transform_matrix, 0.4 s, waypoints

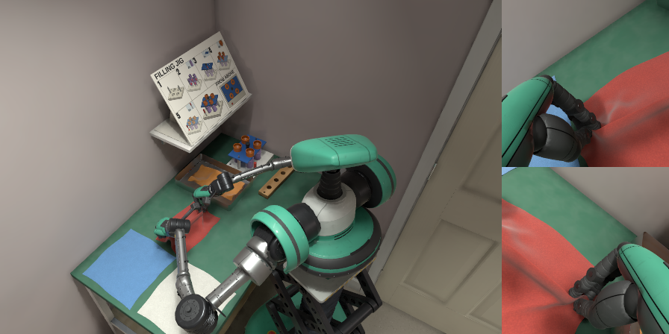R 515 203 36, -3 9 -100, 91 41 1, 0, tips 13 38 124, 26 47 125, 5 50 125, -9 41 57, -21 40 52. L 457 370 62, 6 -15 -99, -96 -29 -1, 0, tips 11 -46 120, 25 -48 125, 5 -60 123, -10 -43 56, -22 -42 51. Base. Camera -395 659 1273, 56 -44 -70, -61 -79 1
right matrix: -0.411 0.911 -0.031 0.515 0.906 0.412 0.092 0.203 0.097 0.010 -0.995 0.036; gripper: 0.000; thumb: 0.013 0.038 0.124; index: 0.026 0.047 0.125; middle: 0.005 0.050 0.125; ring: -0.009 0.041 0.057; little: -0.021 0.040 0.052
left matrix: 0.285 -0.957 0.056 0.457 -0.945 -0.291 -0.149 0.370 0.159 -0.010 -0.987 0.062; gripper: 0.000; thumb: 0.011 -0.046 0.120; index: 0.025 -0.048 0.125; middle: 0.005 -0.060 0.123; ring: -0.010 -0.043 0.056; little: -0.022 -0.042 0.051
base: 0.000 0.000 0.000

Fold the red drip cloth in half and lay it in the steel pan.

right matrix: -0.423 0.906 -0.039 0.516 0.899 0.424 0.108 0.202 0.115 0.010 -0.993 0.077; thumb: 0.018 0.069 0.110; index: 0.019 0.034 0.118; middle: 0.004 0.036 0.117; ring: -0.010 0.043 0.056; little: -0.022 0.042 0.051
left matrix: 0.276 -0.960 0.046 0.454 -0.952 -0.279 -0.128 0.370 0.135 -0.008 -0.991 0.093; thumb: 0.018 -0.063 0.112; index: 0.018 -0.033 0.118; middle: 0.005 -0.053 0.120; little: -0.021 -0.041 0.051
